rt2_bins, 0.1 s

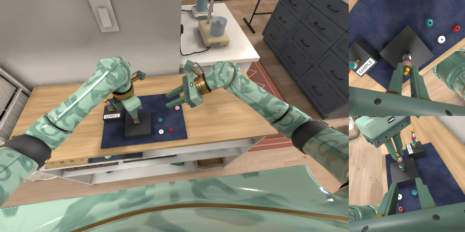R 437 -36 179, 7 82 -57, 100 -8 2, 34. L 428 113 132, 0 1 -100, -83 -56 -1, 14. Base. Camera 101 -9 621, 51 -7 -86, -13 -99 0

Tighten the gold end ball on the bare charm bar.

0 128 128 128 128 128 128 177 127 128 128 128 127 88 255 128 128 128
